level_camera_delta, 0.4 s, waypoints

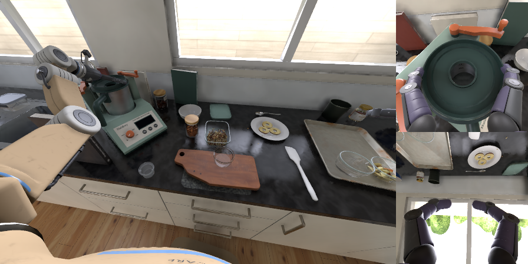R 510 216 293, 20 58 79, -97 0 24, 36, tips 0 -27 130, 0 26 130. L -446 269 657, 11 61 78, 99 2 -15, 126, tips 0 83 140, 0 -82 141. Base. Head 14 43. Camera 561, 0 69 73, 100 0 0

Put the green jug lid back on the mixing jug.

R499500500500500500499t500500500i500500501 L500501500500491500500t500479508i500535510 B500500500 E499500
